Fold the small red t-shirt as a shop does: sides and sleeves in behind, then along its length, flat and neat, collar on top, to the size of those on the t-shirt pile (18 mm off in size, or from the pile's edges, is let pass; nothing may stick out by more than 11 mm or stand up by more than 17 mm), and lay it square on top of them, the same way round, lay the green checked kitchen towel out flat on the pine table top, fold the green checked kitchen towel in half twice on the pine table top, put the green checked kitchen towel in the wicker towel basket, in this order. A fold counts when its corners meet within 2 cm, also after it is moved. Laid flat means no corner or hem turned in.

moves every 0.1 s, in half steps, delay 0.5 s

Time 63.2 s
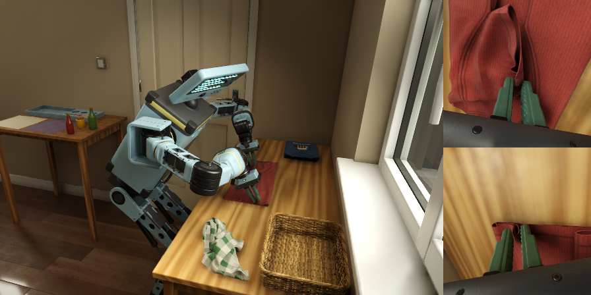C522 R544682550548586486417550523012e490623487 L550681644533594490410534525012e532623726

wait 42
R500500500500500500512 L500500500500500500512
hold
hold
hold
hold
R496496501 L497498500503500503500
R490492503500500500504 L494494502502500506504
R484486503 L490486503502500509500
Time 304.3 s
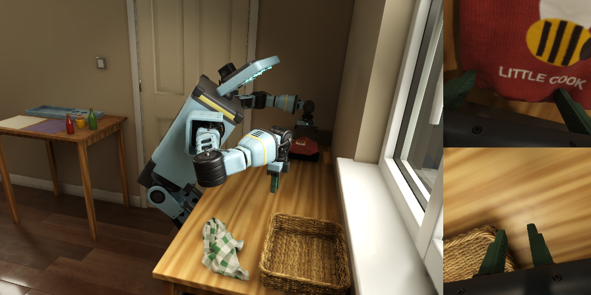C522 R555653521500600500543500590029e493610479 L637673725500600500402500520110e561614738

L489472502
L486480502
L480490504
L474500507
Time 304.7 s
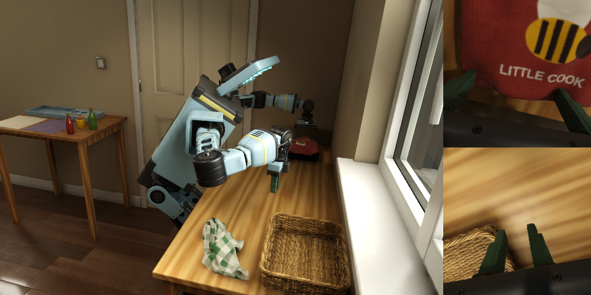C522 R555653521500600500543500590029e493610479 L636670725500600500402500520110e561613739

L473506505
L474508504
L483512502
L493518501
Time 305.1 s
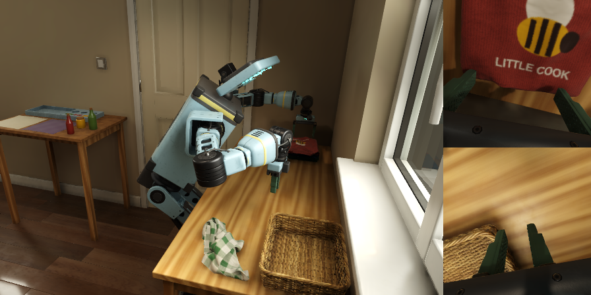C522 R555653521500600500543500590029e493610479 L632665726500600500402500520110e558611742

L496522501
L496524501
L497522500e498504501
L499518498e502500499
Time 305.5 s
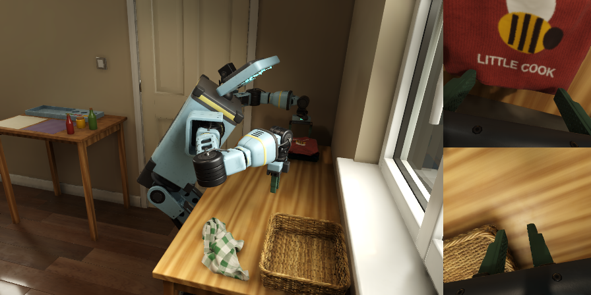C522 R555653521500600500543500590029e493610479 L628668726501600500402500520110e554612747

L500510500
hold
L500496500
L500484497
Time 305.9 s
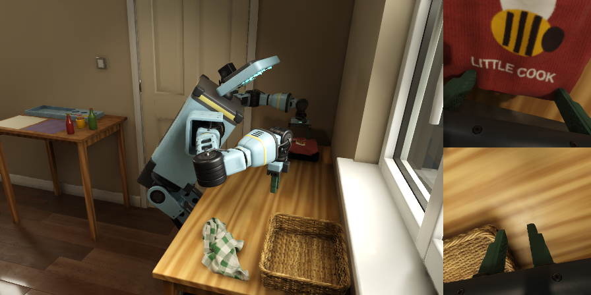C522 R555653521500600500543500590029e493610479 L627672727500600500402500520110e553613747

L502472496
L502464493
L501462492
L502460490
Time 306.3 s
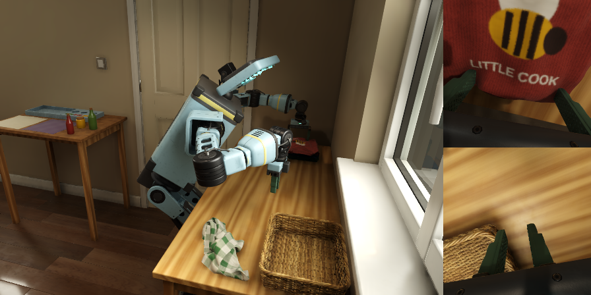C522 R555653521500600500543500590029e493610479 L627673726500600500402500520110e553613747

L504462489
L504464483
L505462478
L505462472500500500497
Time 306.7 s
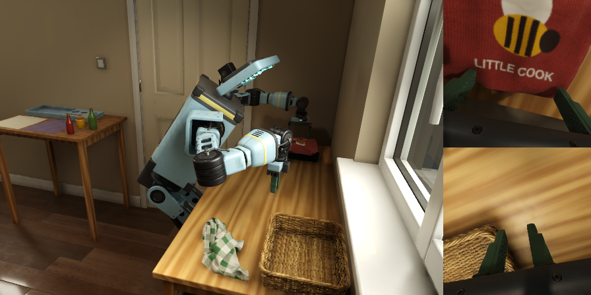C522 R555653521500600500543500590029e493610479 L627665725500600500402500520110e553611747

L505462469e515478484
L505462466e516474481
L506462464500502500500
L506462464500502500500
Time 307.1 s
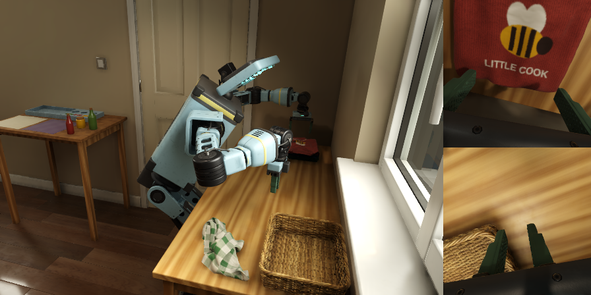C522 R555653521500600500543500590029e493610479 L628657721500600500402500520110e555608745

L505468466
L505468469500500500497
L503474473
L503478479
